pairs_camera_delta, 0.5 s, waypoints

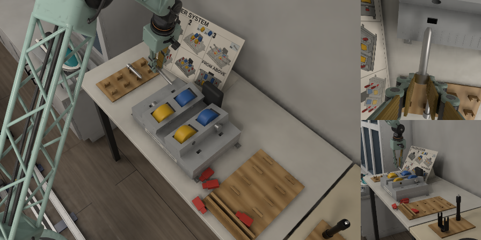R -101 -237 1320, -15 43 89, -75 54 -39, 24. Camera 1092, 2 -57 -82

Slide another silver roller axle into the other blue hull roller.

position x=+44 y=+54 z=-22 rotation rx=+0.2 ry=-0.1 rz=+0.2 grip=-10
